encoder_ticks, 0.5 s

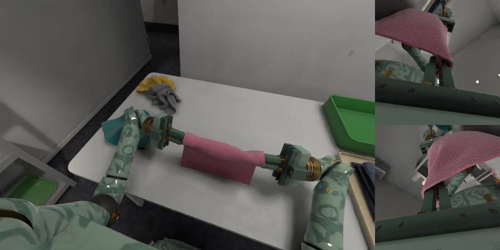R joints 23 3 8 96 150 -134 -81, 429 -101 130, -16 99 7, -52 -3 -85, 8. L joints 23 4 8 96 149 -133 -82, 432 104 128, -15 -99 5, 51 -3 86, 9. Torso joints 235. Base. Head 18 50. Camera 185 24 515, 61 20 -77, 31 -95 0
2305,2085,2144,3145,3757,527,1132,8,2305,2095,2143,3142,3747,540,1110,9,235,0,0,2048,2253,2617

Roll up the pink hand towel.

2340,2106,2120,3105,3733,506,908,6,2338,2105,2130,3108,3721,506,898,6,235,0,0,2048,2252,2617
